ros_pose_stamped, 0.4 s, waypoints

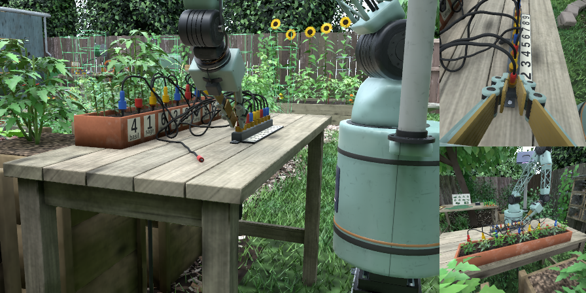R 440 -40 69, -2 -71 -71, -100 3 0, 17. Camera 20 1204 228, 35 -92 -18, -93 -36 1
pose: {position: {x: 0.4404, y: -0.0395, z: 0.0694}, orientation: {x: 0.642, y: -0.664, z: 0.267, w: 0.275}}
gripper: {position: 0.0173}

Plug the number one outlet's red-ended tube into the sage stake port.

pose: {position: {x: 0.4413, y: -0.0385, z: 0.0712}, orientation: {x: 0.642, y: -0.664, z: 0.267, w: 0.275}}
gripper: {position: 0.0269}
